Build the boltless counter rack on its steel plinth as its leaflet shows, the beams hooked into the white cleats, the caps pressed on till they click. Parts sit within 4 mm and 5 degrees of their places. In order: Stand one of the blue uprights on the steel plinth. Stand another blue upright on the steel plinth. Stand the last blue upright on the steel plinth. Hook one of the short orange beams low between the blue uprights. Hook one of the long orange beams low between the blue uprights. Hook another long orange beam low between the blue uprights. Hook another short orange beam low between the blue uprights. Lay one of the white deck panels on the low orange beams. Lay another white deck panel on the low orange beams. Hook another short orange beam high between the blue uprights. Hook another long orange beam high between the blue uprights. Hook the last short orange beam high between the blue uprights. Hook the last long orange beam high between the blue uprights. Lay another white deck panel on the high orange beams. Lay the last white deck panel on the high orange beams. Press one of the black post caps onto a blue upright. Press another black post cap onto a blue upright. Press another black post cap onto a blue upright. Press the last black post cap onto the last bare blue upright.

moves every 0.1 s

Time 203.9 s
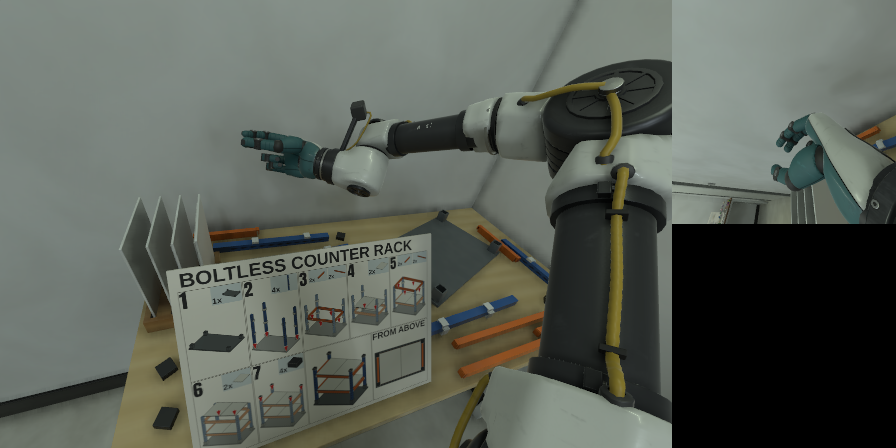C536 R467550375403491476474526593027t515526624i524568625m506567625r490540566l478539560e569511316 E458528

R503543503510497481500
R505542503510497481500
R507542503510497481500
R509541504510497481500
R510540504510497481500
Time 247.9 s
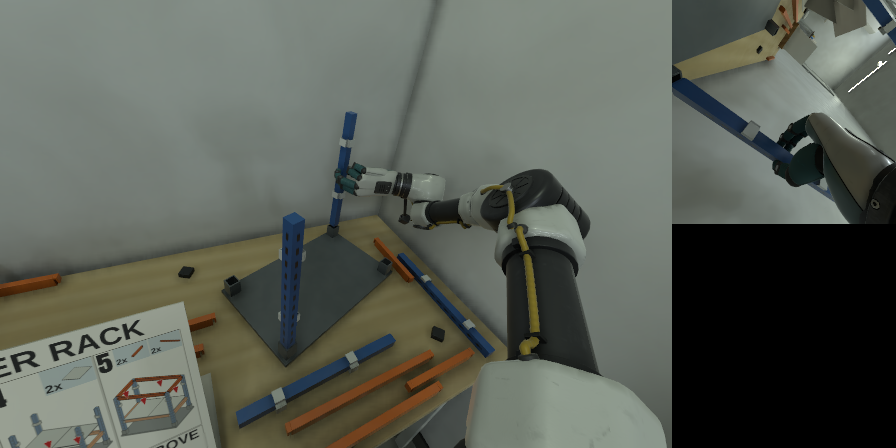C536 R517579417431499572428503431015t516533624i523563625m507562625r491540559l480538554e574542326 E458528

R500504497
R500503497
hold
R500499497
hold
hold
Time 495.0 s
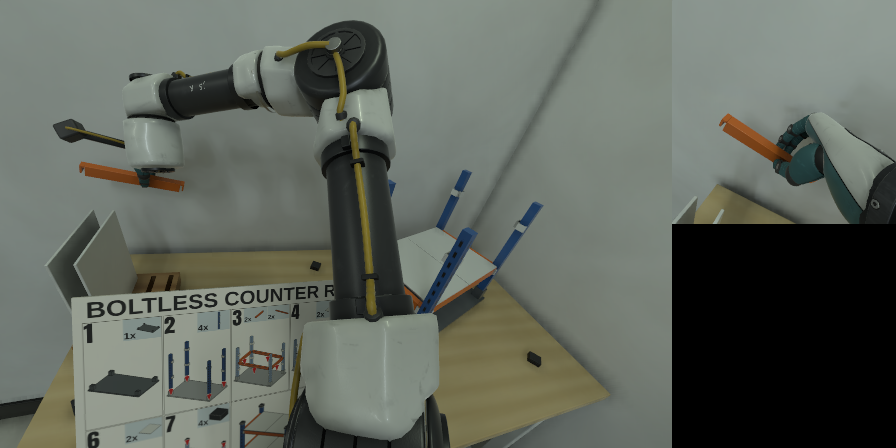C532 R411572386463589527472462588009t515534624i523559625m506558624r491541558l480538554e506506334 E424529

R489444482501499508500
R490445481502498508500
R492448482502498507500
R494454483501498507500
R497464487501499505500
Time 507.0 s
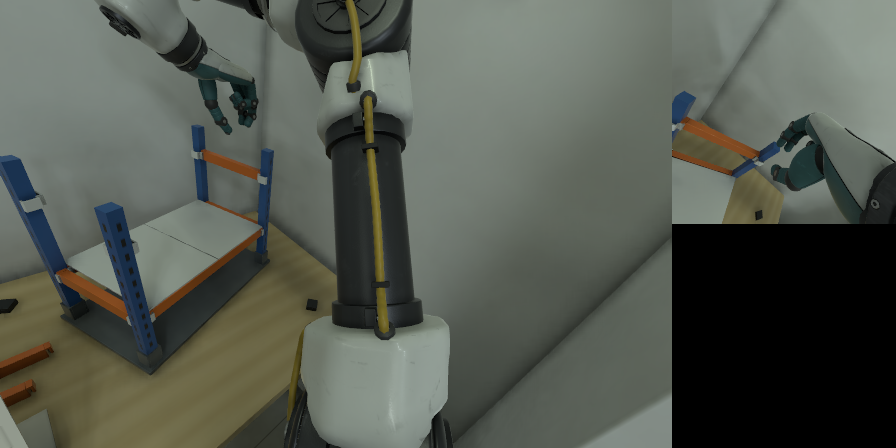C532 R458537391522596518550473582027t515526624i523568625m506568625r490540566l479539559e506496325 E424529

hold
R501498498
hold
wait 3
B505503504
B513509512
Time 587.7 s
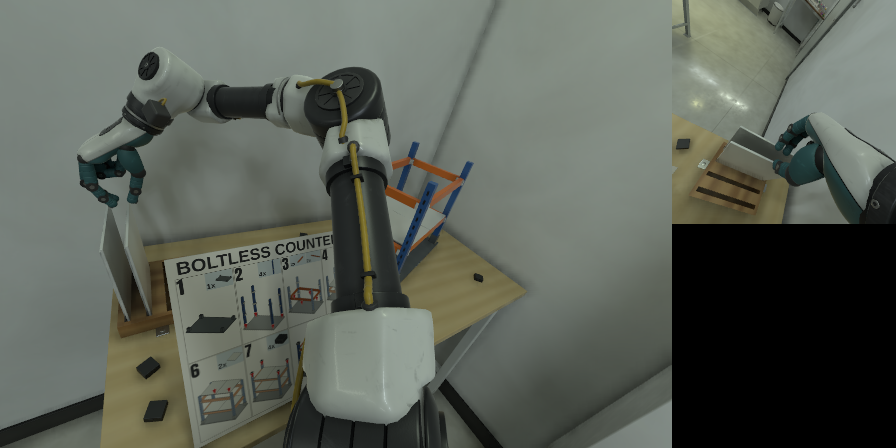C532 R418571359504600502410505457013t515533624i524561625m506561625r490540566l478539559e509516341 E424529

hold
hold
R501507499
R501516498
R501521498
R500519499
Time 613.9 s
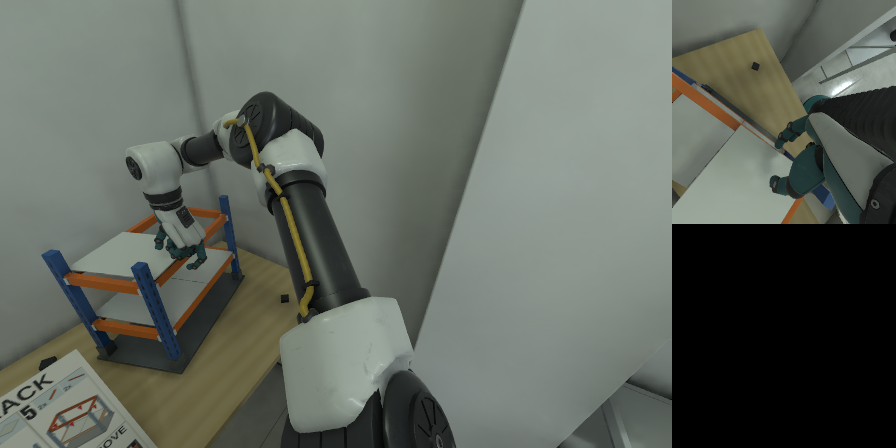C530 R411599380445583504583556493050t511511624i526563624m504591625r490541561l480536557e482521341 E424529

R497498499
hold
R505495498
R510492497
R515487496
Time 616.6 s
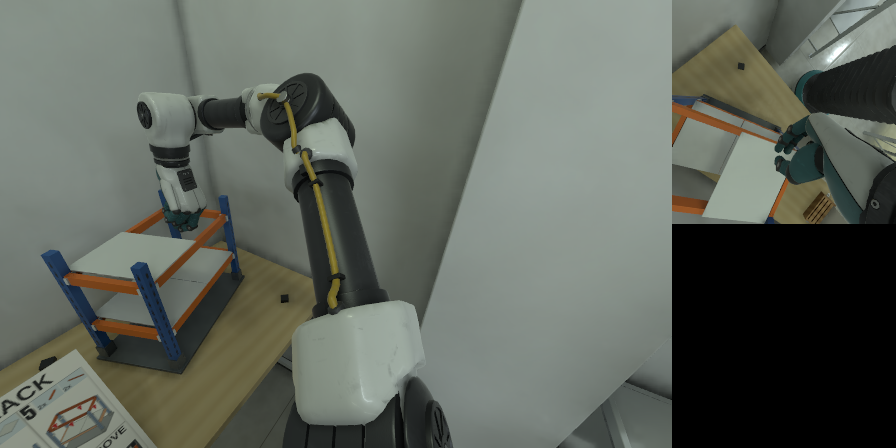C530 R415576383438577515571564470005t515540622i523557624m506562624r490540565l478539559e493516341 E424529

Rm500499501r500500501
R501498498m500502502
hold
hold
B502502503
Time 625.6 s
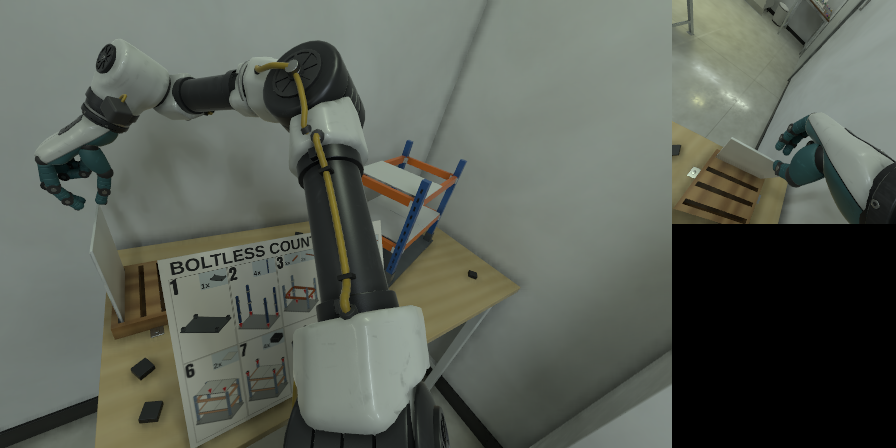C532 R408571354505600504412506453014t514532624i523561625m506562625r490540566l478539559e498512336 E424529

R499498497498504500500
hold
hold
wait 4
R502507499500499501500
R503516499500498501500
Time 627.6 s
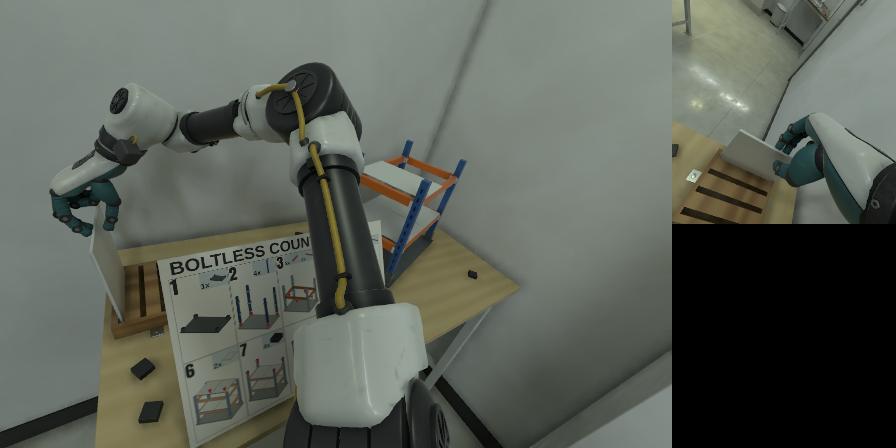C532 R408584354503600502412504453014t514532624i523561625m506562625r490540566l478539559e498517340 E424529

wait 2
Rt501504500i500496500m500495500
hold
Rt500504500i500496500m500495500
Rt500503500i500496500m500495500
Rt500503500i500496500m500497500
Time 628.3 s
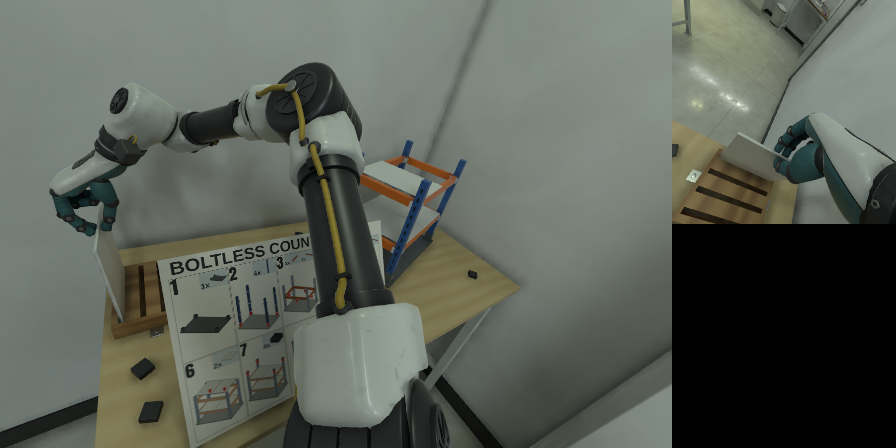C532 R408584354503600502412504453005t515536624i523556625m506556626r490540566l478539559e498517340 E424529

Rt500499500i500495500m500500499
Ri500495500
Rt501506498i500499499m500496498
Rt501510497i499498498m500494498r500500498l501500499
Rt501511497r500500497l501500498
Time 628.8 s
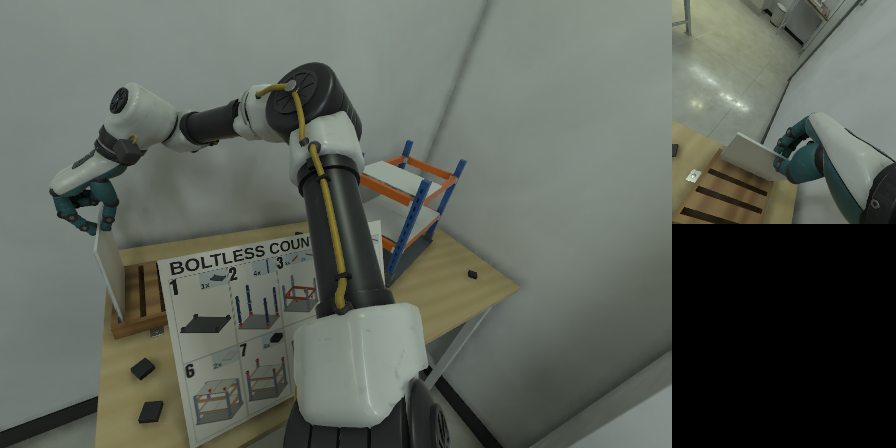C532 R408584354503600502412504453002t515537624i523552624m507555625r490540565l479539559e498517340 E424529

Rt501511497i499498499m499494498l501500497
Rm499493497r500500497
Rt501512496i500497499m499492497l500500498
Rt501513495r500501498l500501498
Rt501514495i499496499m499491496r500501498
Rt502515495l502498500
Ri499496498m500490495
hold
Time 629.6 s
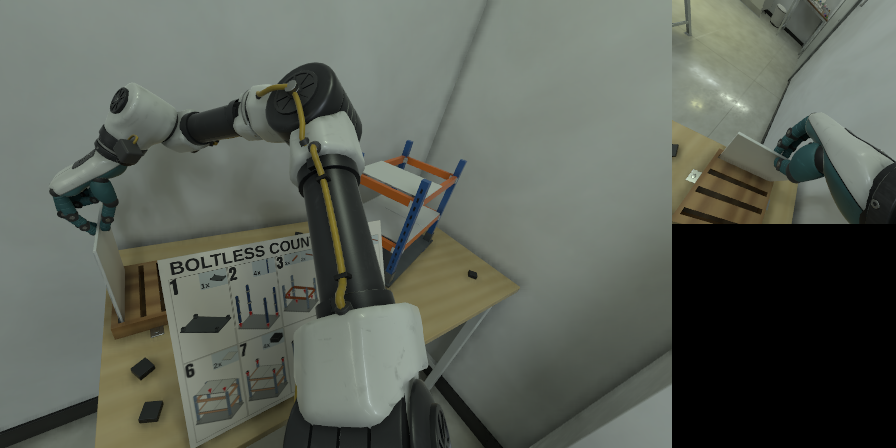C532 R408584354503600502412504453001t515538624i523552624m506555625r490541560l480538555e498517340 E424529

Rl501499500
hold
Rt501515495m499492497
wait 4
R501492498
R501484498
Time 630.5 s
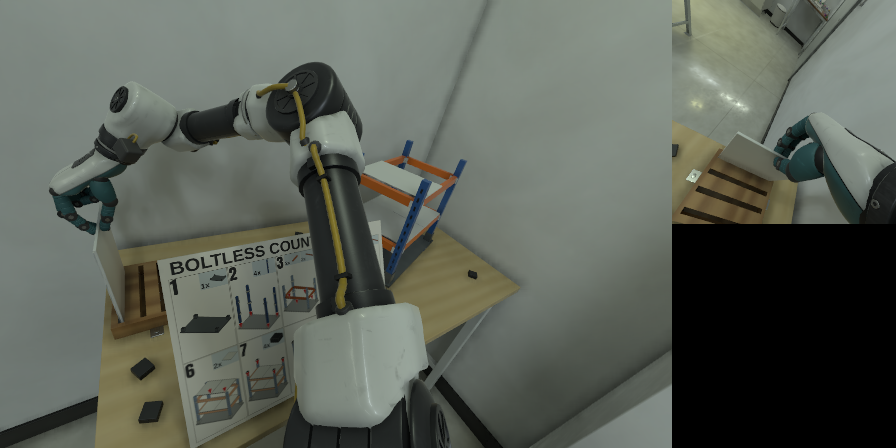C532 R408584354503600502412504453001t516538624i523552624m507555626r490541560l480537555e499517340 E424529

R501473499
R501468499
R501470498
R501476498
R501485499l500499500
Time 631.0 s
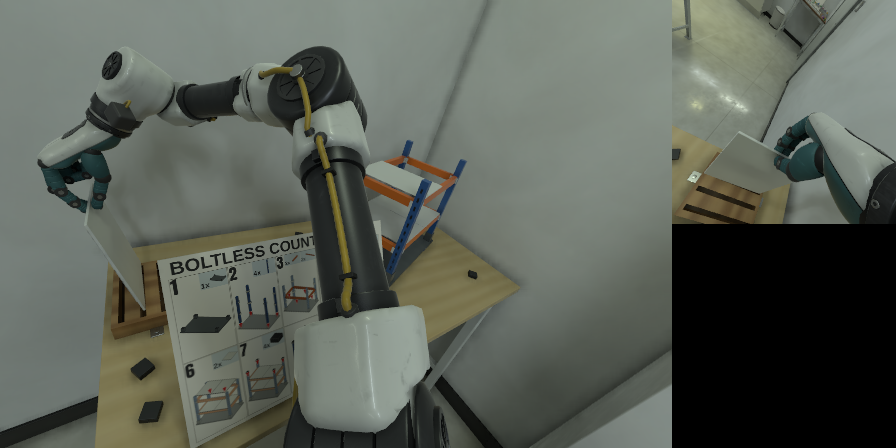C532 R408572354503600502412504453000t515539624i523553624m507555626r490541560l480537555e499513337 E424529

R501491499
hold
R501497498
Rm499493497
hold
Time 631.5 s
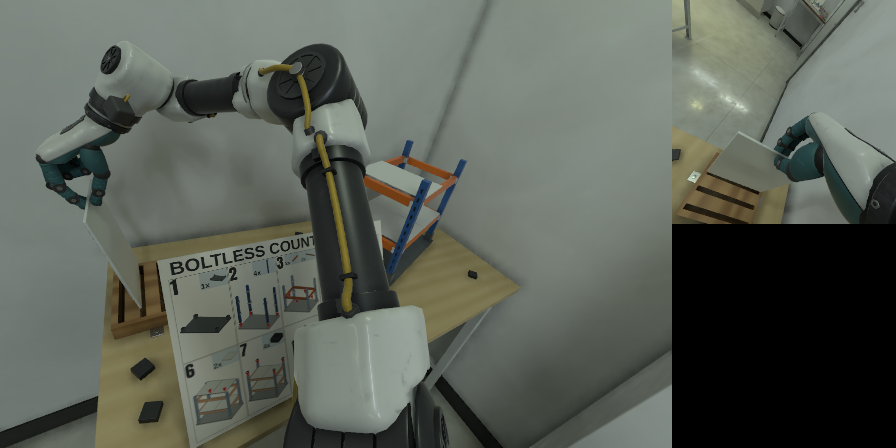C532 R408571354503600502412504453000t515539624i523553624m507555626r490541560l480537555e499512337 E424529

hold
R502494499503496500500
R504491499505492501500
R505486500508487502500
R506485500509484502500
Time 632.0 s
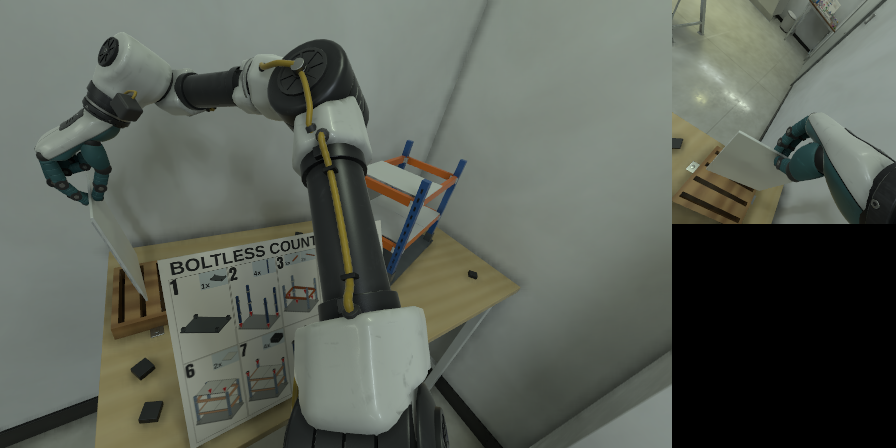C532 R409568354501600509418506443000t515539624i523553624m507555626r490541560l480537555e499511336 E424529

R506483501510482502500
R507483501510482502500
R507482501510481502500
R507481500511481501500
R507480500511481501500
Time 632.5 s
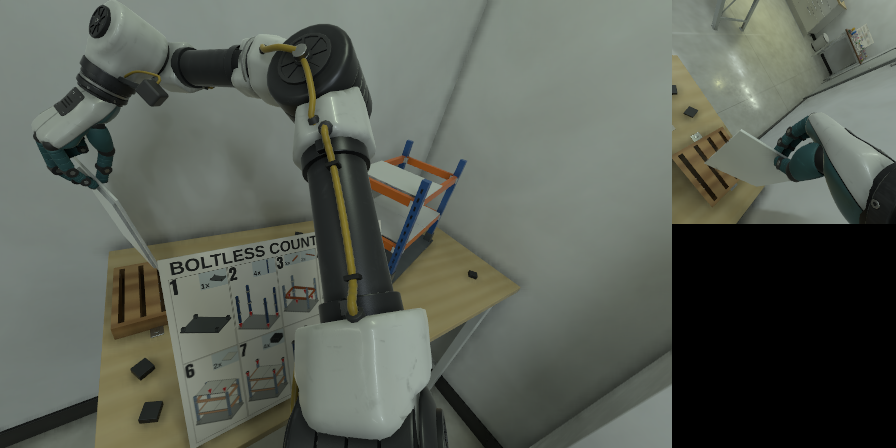C532 R412560356493597525439515423000t515539624i523553624m507555627r490541560l480537555e499508334 E424529

R507481500510481501500
R507481500509481502500
R507481500510481502500
R507480500510481501500
R508480499510481501500
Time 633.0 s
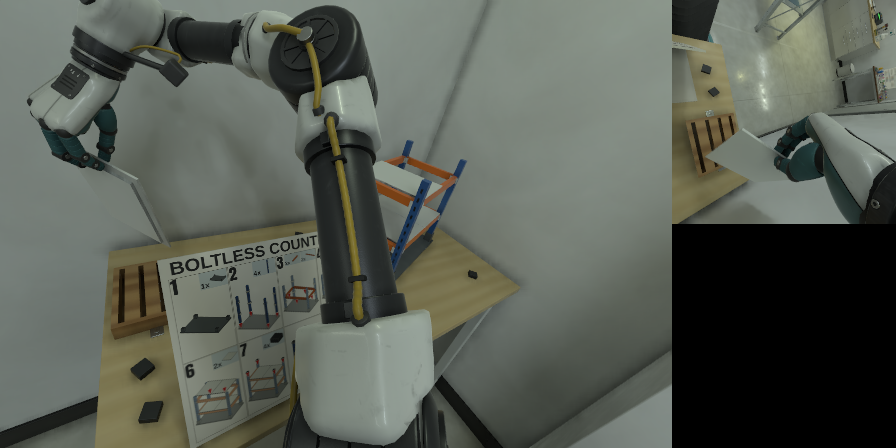C532 R414553357482592535462526411000t515539624i523553624m507555627r490541560l480537555e500504331 E424529

R508480499509481501500
R508480499509481501500
R508480499509481500500
R507479498509481500500
R508479498509480501500
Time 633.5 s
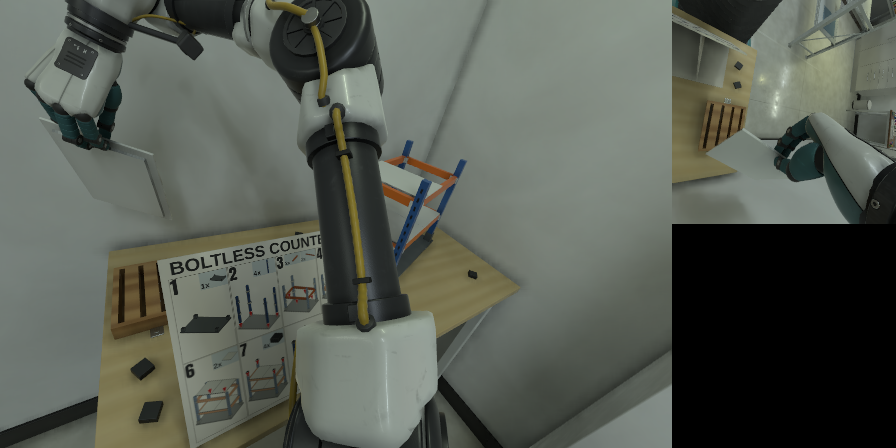C532 R417543357467585540494541409000t515539624i523553624m507555627r490541560l480537555e501501329 E424529

R508479498508480501500
R509479498508480500500
R509478497508480500500
R510478497508480501500
R511478499507480502500
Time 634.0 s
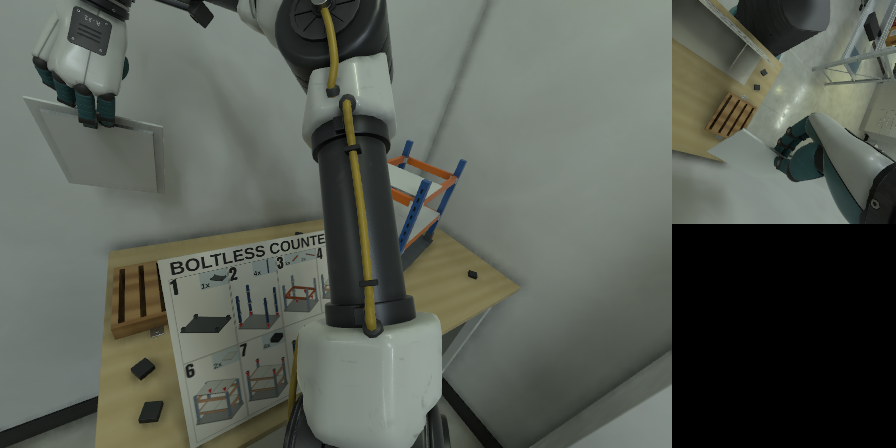C532 R420534357452580537523552418001t515539624i523553624m507555627r490541560l480537555e502498326 E424529

R512478501507480502500
R512478502507480503500
R513478503506481504500
R514478505505480505500
R516479508505480506500
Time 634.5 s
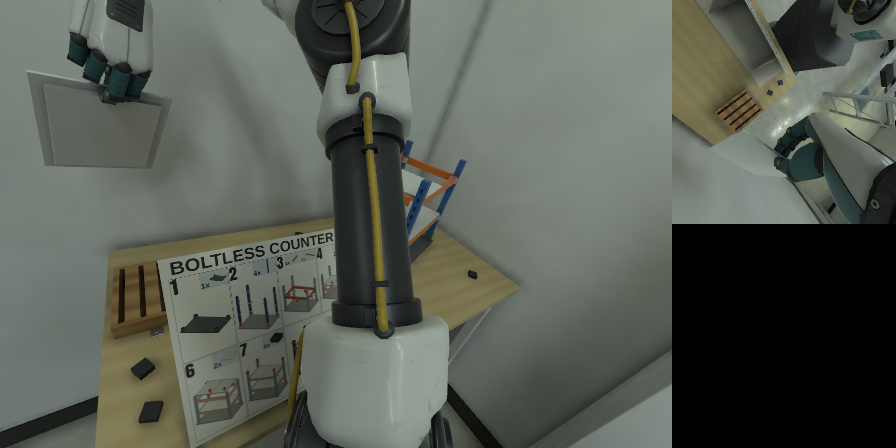C532 R425524359437573526545561435001t515538624i523553624m507556627r490541560l480537555e506496326 E424529

R517480509505480507500
R518481510505481508500
R518481511504481509500
R519483511505481509500
R519484511505482510500
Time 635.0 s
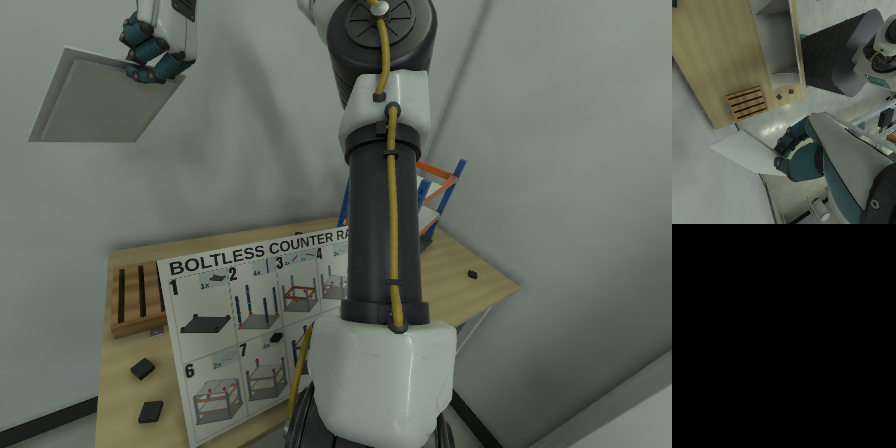C532 R433516364422562508553572456001t515538624i523553624m507556627r490541560l480537555e513498328 E424529

R520485510505482510500
R521485510505482510500
R521486509505481510500
R521487508506482510500
R521489508506482510500
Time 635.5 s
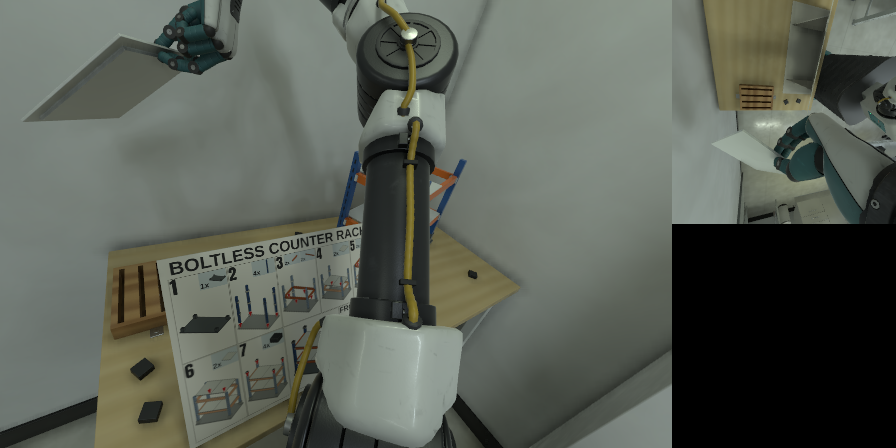C532 R441510368414550489551582476002t515538624i523553624m507556627r490541560l480537555e520502332 E424529

R522489508506482510500
R521491507506483510500
R520492505505485509500
R516494503504488507500
R512495502503492505500
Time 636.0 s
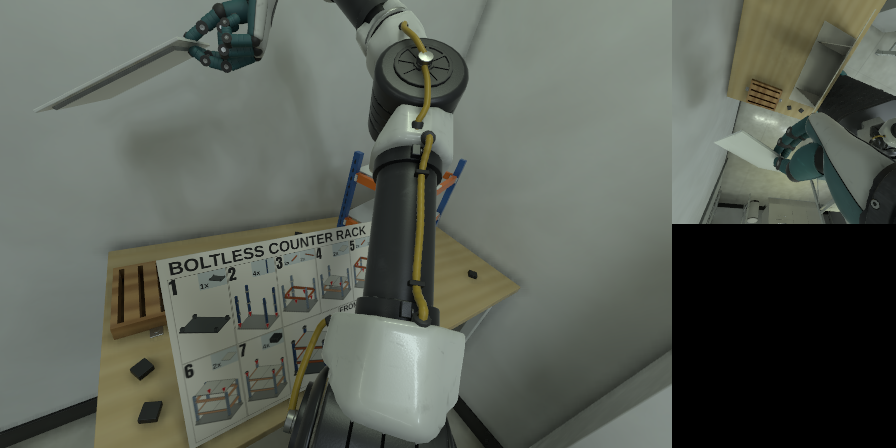C532 R451506371413539469542591497002t515538624i523553625m507556627r490541560l480537555e525505335 E424529

R506496500502496504500
R503497499501498502500
hold
R501498498500500501500
hold
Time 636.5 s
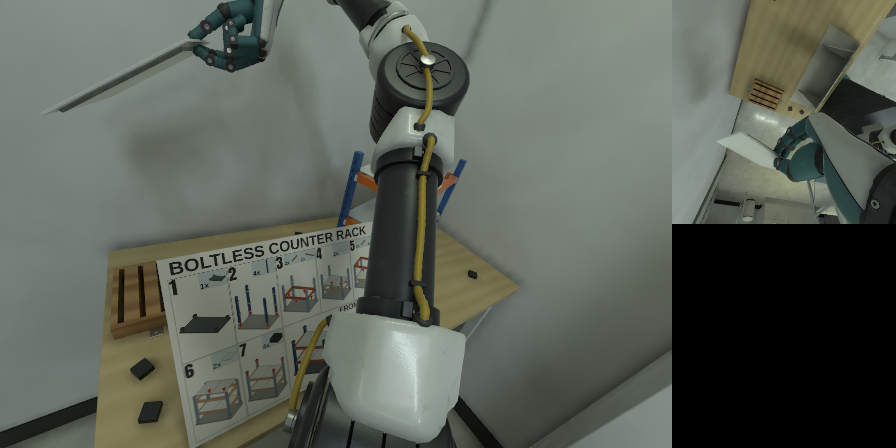C532 R452506372413537467540592499002t515538625i523553625m507556627r490541560l480537555e526506335 E424529

R502498498
hold
hold
hold
hold
hold
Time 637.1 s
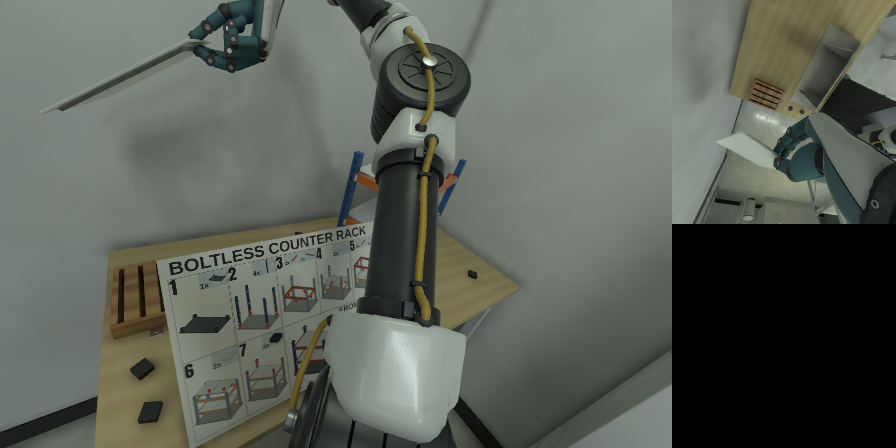C532 R452506372413537467540592499002t515538625i523553625m507556627r490541560l480537555e526506335 E424529

B500496494
B500490484
B499482471
B498474460
B498467449
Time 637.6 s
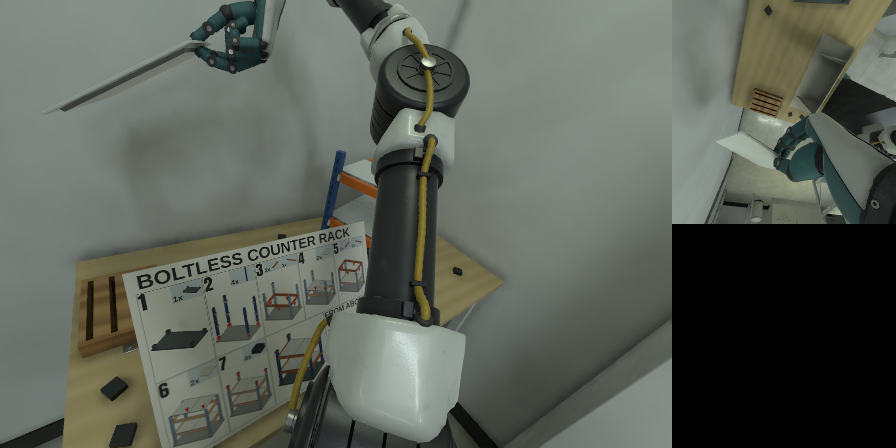C531 R452506372413537467540592499002t515538625i523553625m507556627r490541560l480537555e527507336 E424529

B497461439
B496457431
B496453425
B495450421
B495448418
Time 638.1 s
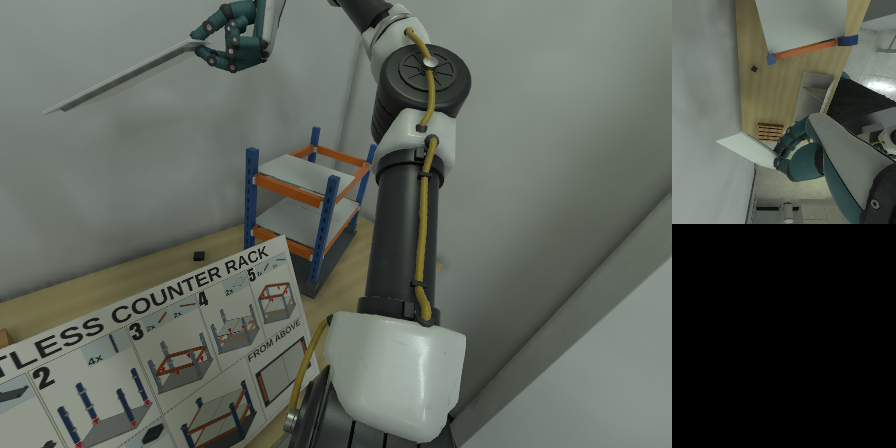C532 R452506372413537467540592499002t515538625i523553625m507556627r490541560l480537555e527506335 E424529

B495448417
B495449419
B495451423
B496453427
B496459434
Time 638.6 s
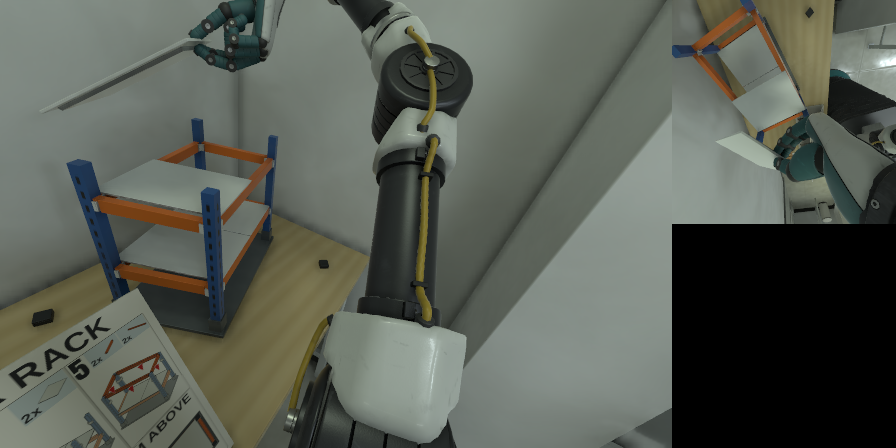C532 R452506371413537467539592499002t515538625i523553624m507556627r490541560l480537555e526506334 E424529

B497463442
B498470453
B499477463
B499484474
Rm499492497 B500492487
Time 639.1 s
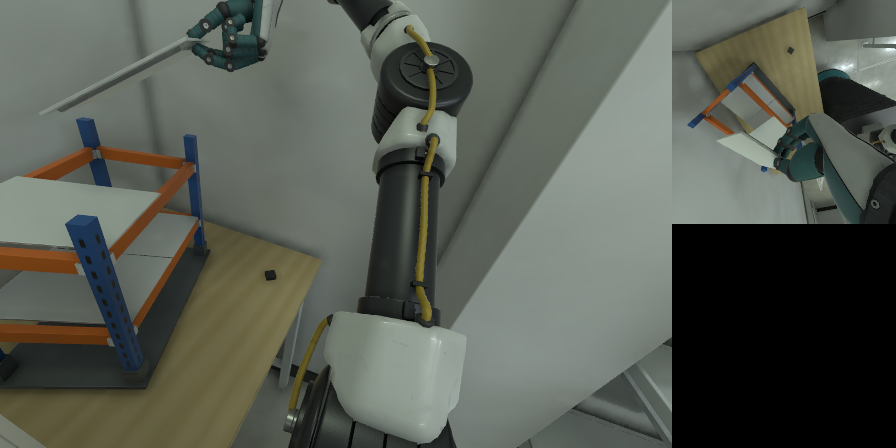C532 R452506371413537467539592499002t515537625i523553624m507556627r490541560l480537555e526506334 E424529

hold
hold
hold
Rm499493497
hold
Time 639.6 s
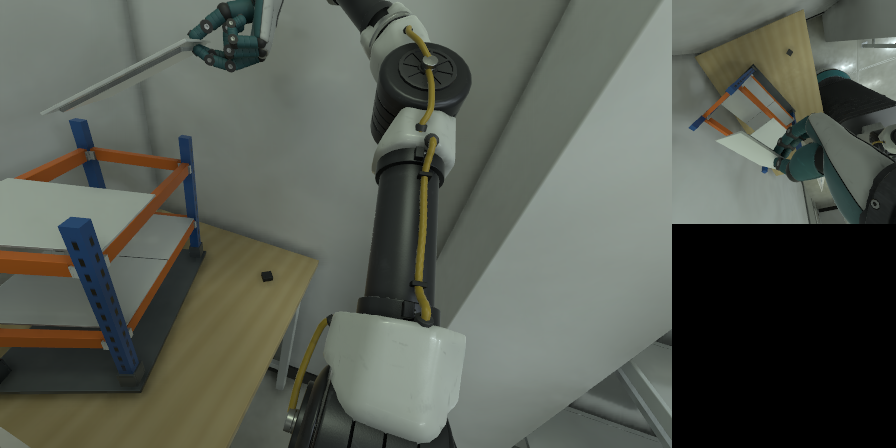C532 R452506372413537467540592499002t515538625i523553625m507556627r490541560l480537555e526506335 E424529

hold
hold
hold
R490502496501502499500
R477508494502505498500
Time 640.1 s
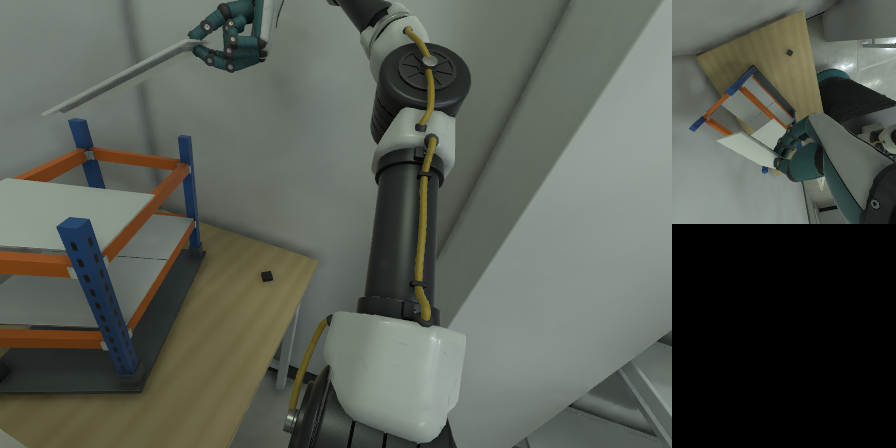C532 R451506372413538468540592499002t515538625i523553625m507556627r490541560l480537555e526506335 E424529

R463515491503508496500
R456518488503509496500
R456520486503509496500
R459521486503508497500
R469517488502507498500
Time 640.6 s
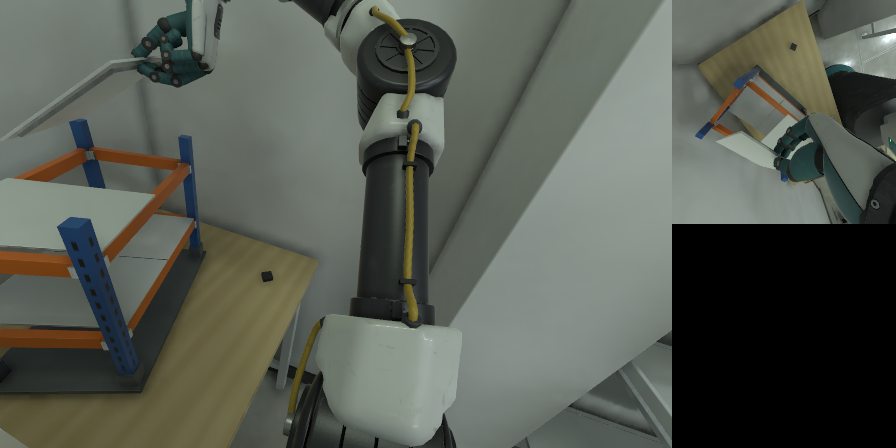C532 R431516367413546481547588498002t515538625i523553625m507556627r490541560l480537555e519502332 E424529

R479512491501505500500
R490505494
R496501496501501501500
hold
hold
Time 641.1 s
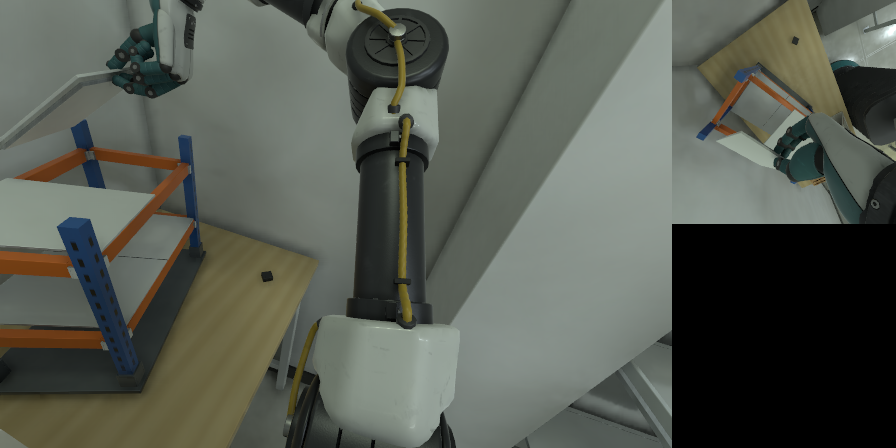C532 R425520365413547486547588497002t515538625i523553625m507556627r490541560l480537555e517501331 E424529

hold
hold
hold
R500504505499498500500
R498510511498496500500
R496515517498495501500
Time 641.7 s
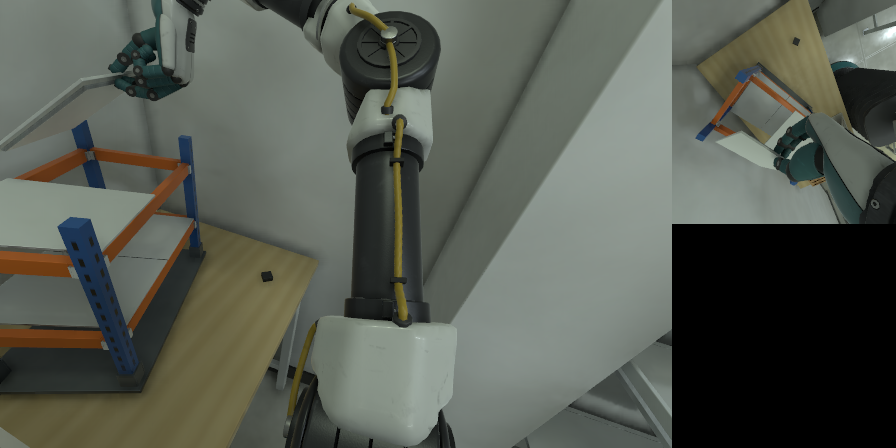C532 R424522367413547484548588497002t515538625i523553625m507556627r490541560l480537555e515503333 E424529

R496515517498495501500
R497514515498496501500
R498512511499497501500
R499509507
R500506504
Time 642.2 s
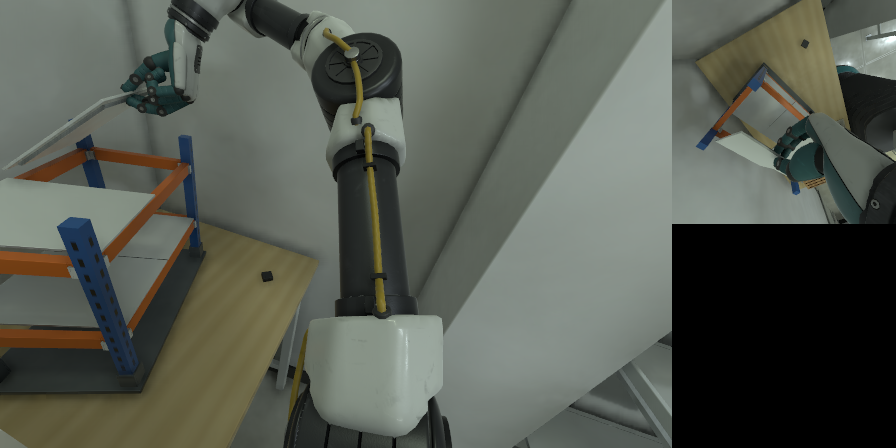C532 R422529374414546477548588497002t515538625i523553625m507556627r490541560l480537555e510508336 E424529

R500503502500500500500
R500501501
hold
hold
hold
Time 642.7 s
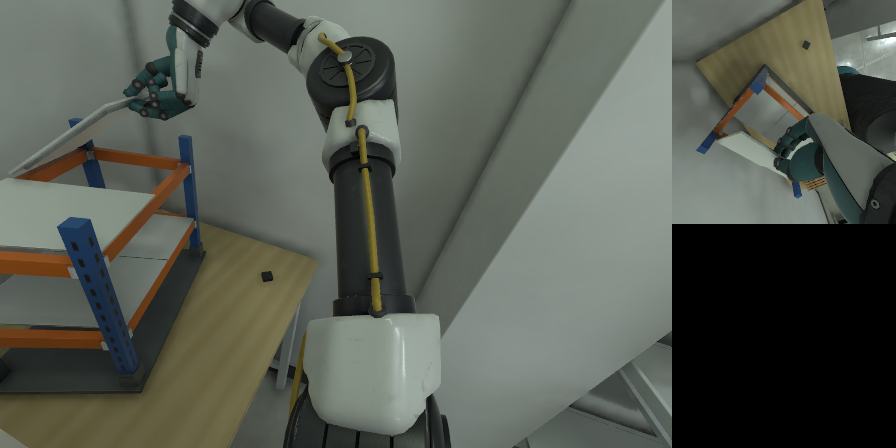C532 R422531376414546477548588497002t515538625i523553625m507556627r490541560l480537555e509508336 E424529

hold
R501498498
hold
hold
R501501499
R501504500
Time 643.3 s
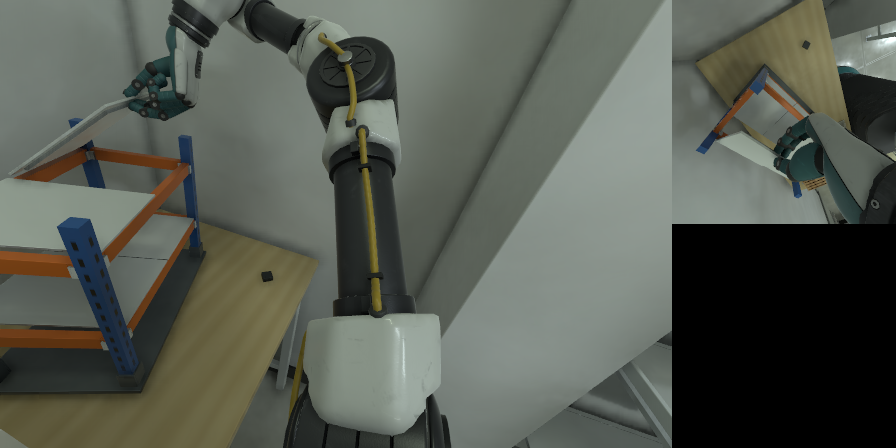C532 R422531376414546477548588497002t515538625i523553625m507556627r490541560l480537555e509508336 E424529

R503507501
R505508500
R510511500501499501500
R512514499
R513516499502498501500
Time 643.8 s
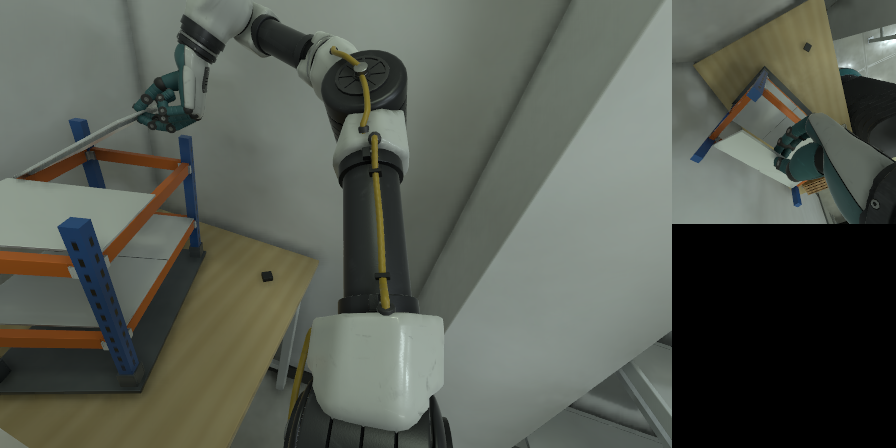C532 R424537376414546476548588498001t515539624i523554625m507556627r490541560l480537555e514511339 E424529

R512517499
R511518499502499500500
R511518499502499500500
R510518499502499500500
R509518500502499500500
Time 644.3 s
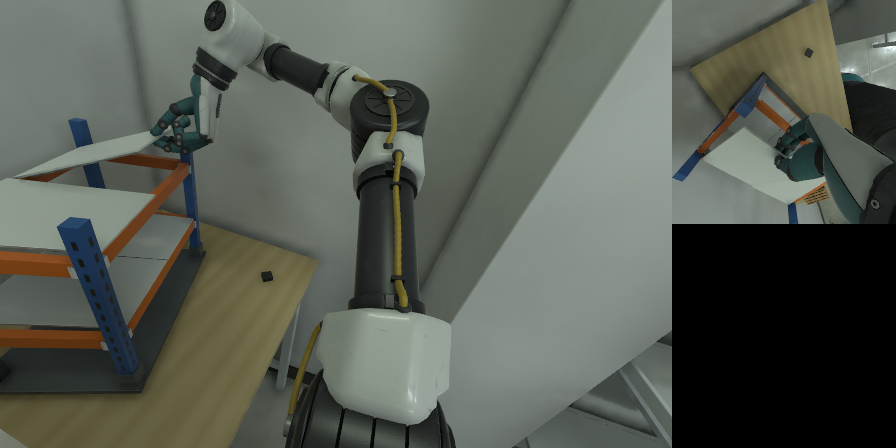C532 R429546377415546476547588502000t515540624i524554625m507556627r490541560l480537555e522517342 E424529

R508518500502498500500
R506515501502498500500t501511496i498493497
R504509500
R503503499
hold
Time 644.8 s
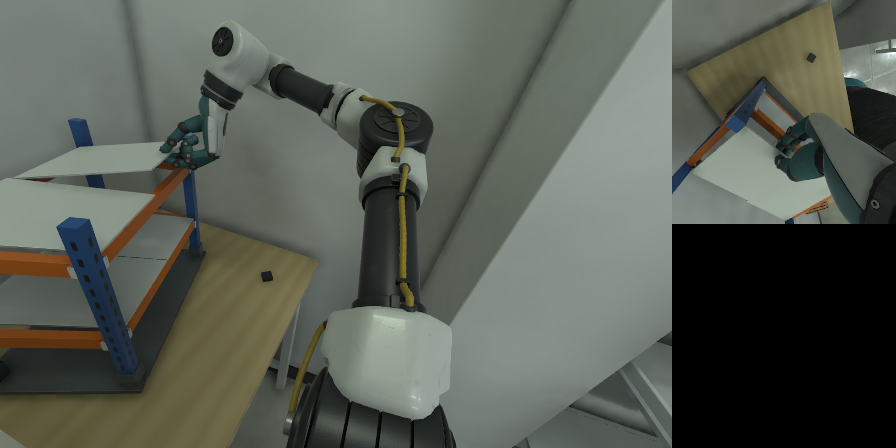C532 R431553378415547476547588505000t515541624i523555625m507555627r490541560l480537555e526522344 E424529

hold
R501498499
hold
hold
R501498498
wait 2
Rt499489500i500505500m501505500
Rt498486501i499505500
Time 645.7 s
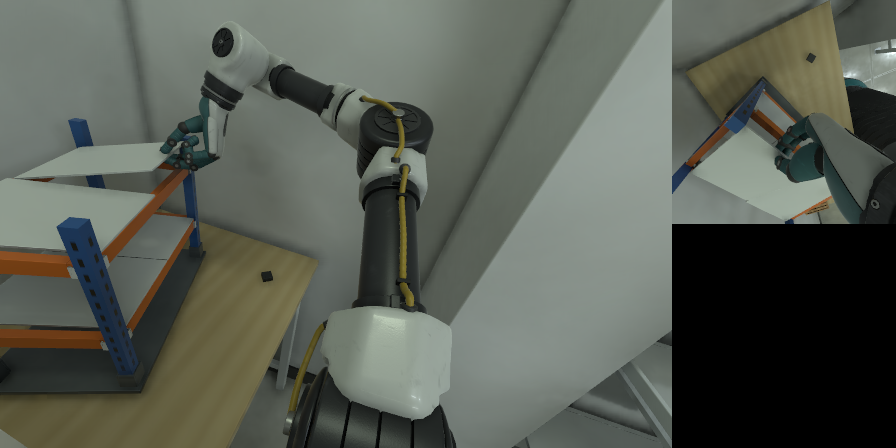C532 R431553378415547475547588505005t515537623i523557625m507557627r490541560l480537555e526522345 E424529

Rt499482502i499505500m502505500
Rt498481501i499505500m502505499
Rt497483500i500505500m502505499
Rt497490499i502505499m501505499
Rt499497499i503504500m500508501
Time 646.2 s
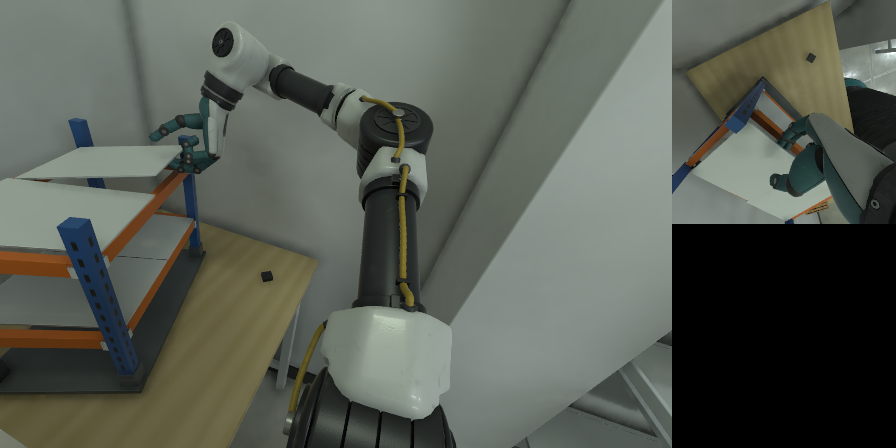C532 R431553378415547475547588505038t511513624i524566625m510567626r490541560l480537555e526522345 E424529

Ri503502499m498510502
Rt500501500i503498499m499511502
Ri500494499m501510501
Ri499493499m502509500
Ri497495500m502508500
